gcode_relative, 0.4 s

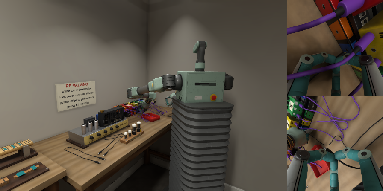R 467 95 121, 41 48 -78, -51 -59 -63, 2, tips 0 -9 127, 9 2 132, -9 2 132. L 569 360 20, 37 43 -82, 53 63 57, 0, tips 0 8 130, 8 -2 135, -8 -2 135. Base. Camera -1002 527 482, 98 -12 -17, -12 -99 1

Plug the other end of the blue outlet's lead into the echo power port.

T1 G91 G1 X0.0 Y0.0 Z0.0 A0.0 B0.0 C0.0 S0.0
T2 G91 G1 X1.4 Y1.2 Z-0.2 A0.6 B0.1 C0.0 S2.7
